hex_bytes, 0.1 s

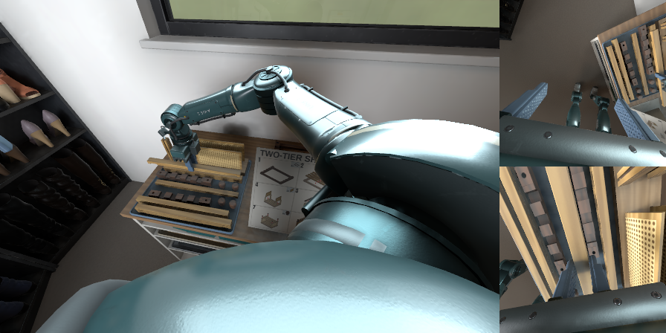R -221 468 443, 0 100 1, 19 -1 98, 22. L -458 177 177, 0 100 0, 74 0 67, 110. Base. Head -42 47. Camera 612, 0 73 68, 100 0 0

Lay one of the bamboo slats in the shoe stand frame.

74E8EA72F800800800FF1800800800800800800000800800800800800
